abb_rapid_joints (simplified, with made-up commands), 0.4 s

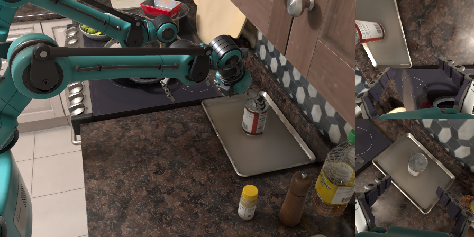R joints -13 47 104 12 62 156, 801 40 174, 42 27 -87, 55 -84 0, 116. L joints 3 33 122 1 71 88, 685 206 116, 33 0 -95, -95 -1 -33, 116. Torso joints 194. Camera 395 -735 828, 19 74 -65, 97 -25 0
T_ROB_R: MoveAbsJ [-12.6,47.2,104.0,11.5,61.9,156.4], v10, fine, tool0;
T_ROB_R: g_MoveTo 116.0;
T_ROB_L: MoveAbsJ [2.7,32.8,122.3,0.8,70.8,87.9], v10, fine, tool0;
T_ROB_L: g_MoveTo 116.0;
Set_torso [193.8];

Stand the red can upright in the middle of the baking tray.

Stop;
